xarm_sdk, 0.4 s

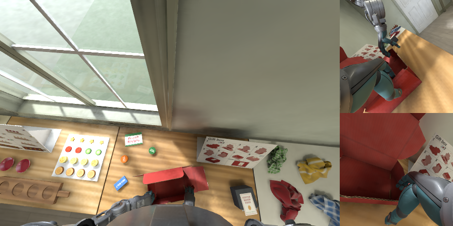R -27 -103 63, -5 2 -100, 97 -24 -5, 84, tips 15 -3 125, 21 96 125, 4 96 126, -13 97 122. L -16 134 60, 22 -15 -97, -6 98 -16, 10, tips 15 -31 124, 15 -67 125, 7 -43 69, -10 -41 62. Base. Head 0 69. Camera 216 0 963, 36 0 -93, 0 -100 0
right.set_servo_cartesian([-27.5, -102.8, 62.6, -177.1, -0.3, 75.9])
right.set_gripper_position(740)
right.move_thumb(15.1, -2.6, 124.7)
right.move_index(20.6, 96.2, 125.1)
right.move_middle(4.2, 95.6, 125.6)
right.move_ring(-12.6, 96.7, 121.8)
left.set_servo_cartesian([-16.5, 133.6, 59.6, -170.4, 11.7, -174.5])
left.set_gripper_position(84)
left.move_thumb(14.5, -30.6, 123.7)
left.move_index(15.1, -67.1, 125.1)
left.move_middle(6.6, -43.2, 69.3)
left.move_ring(-9.8, -40.7, 62.5)
base.move(0.0, 0.0, 0.0)
head.move(0.0, 68.7)

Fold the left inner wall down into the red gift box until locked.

right.set_servo_cartesian([-27.4, -104.0, 61.5, -177.1, -0.3, 75.9])
right.set_gripper_position(737)
right.move_thumb(15.2, -2.8, 124.3)
right.move_index(20.6, 96.4, 125.0)
right.move_middle(4.3, 95.7, 125.1)
right.move_ring(-12.7, 96.5, 121.8)
left.set_servo_cartesian([-17.3, 133.7, 59.2, -170.4, 11.7, -174.5])
left.set_gripper_position(41)
left.move_thumb(15.8, -34.2, 123.2)
left.move_index(15.9, -63.0, 124.7)
left.move_middle(6.6, -43.6, 70.0)
left.move_ring(-9.8, -41.5, 61.5)
base.move(0.1, 0.0, 0.0)
head.move(0.0, 68.6)
